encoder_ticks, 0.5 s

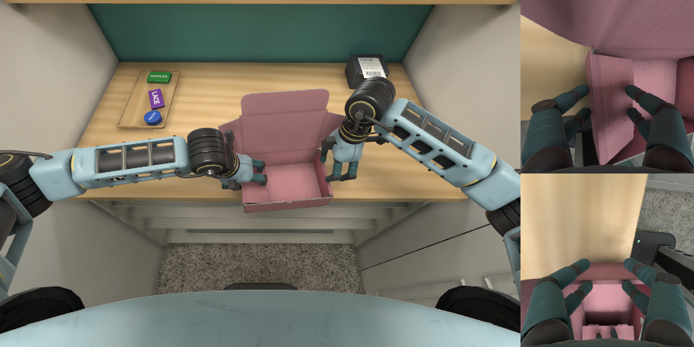R joints 46 47 -54 111 -116 100 47, 431 -191 80, 0 2 -100, -100 -10 0, 44, tips 18 -30 131, 19 30 131, -19 29 131, -19 -30 131. L joints 60 39 -85 118 -130 69 -6, 415 32 51, 27 -29 -92, 1 -95 30, 48, tips 19 32 131, 19 -32 131, -19 -32 131, -19 38 131. Torso joints 761. Base. Head 0 60. Camera 116 1 585, 51 0 -86, 0 -100 0
2568,2578,1432,3311,726,3181,2583,44,18,-30,131,19,30,131,-19,29,131,-19,-30,131,2731,2491,1078,3392,567,2831,1985,48,19,32,131,19,-32,131,-19,-32,131,-19,38,131,761,0,0,2048,2047,2726

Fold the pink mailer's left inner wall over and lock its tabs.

2565,2572,1420,3302,711,3176,2578,44,18,-30,131,19,30,131,-19,36,133,-19,-38,133,2760,2402,1047,3328,561,2968,2020,35,19,29,131,19,-23,131,-19,-23,131,-19,38,131,760,0,0,2048,2047,2726
